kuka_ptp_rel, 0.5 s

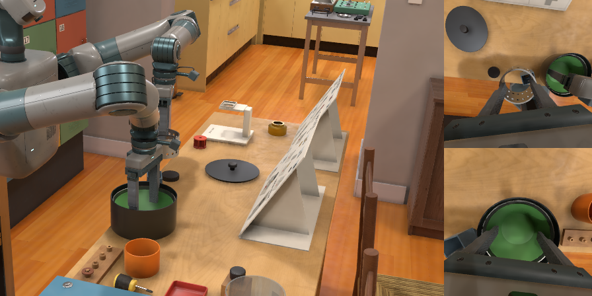R joints 113 13 -117 125 -83 61 -66, 429 -15 57, 1 -1 -100, -15 -99 1, 107. L joints 113 45 -94 134 -70 88 -80, 419 182 190, 0 0 -100, 20 -98 0, 65. Torso joints 612. Base. Camera 898 -1445 846, -17 91 -37, 98 21 6

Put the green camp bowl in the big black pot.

R: PTP_REL {A1 -0.12, A2 0.05, A3 -0.24, A4 -0.20, A5 -0.13, A6 -0.13, A7 -0.24}
R: GRIP(112.4)
L: PTP_REL {A1 -0.02, A2 -0.01, A3 -0.01, A4 -0.06, A5 -0.01, A6 0.01, A7 -0.05}
L: GRIP(69.0)
